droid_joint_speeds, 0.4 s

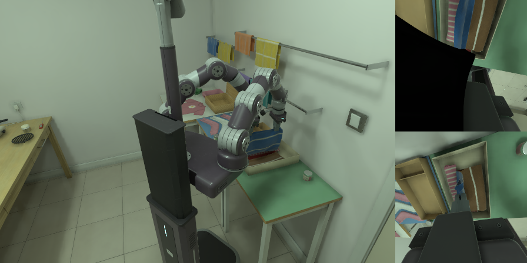R joints -6 47 9 77 4 37 36, 587 -129 225, 17 6 -98, -53 -83 -14, 2. L joints -35 32 21 85 -12 42 11, 434 -39 232, 7 12 -99, -54 -83 -14, 2. Torso joints 792. Base. Camera -573 -630 927, 61 61 -50, 68 -73 -6

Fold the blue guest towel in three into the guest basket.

[0.07, -0.05, 0.05, 0.09, 0.00, -0.07, -0.07, 0.97, -0.08, 0.05, 0.00, -0.03, 0.04, 0.00, 0.05, 0.97, 0.000, 0.000, 0.000, 0.000]
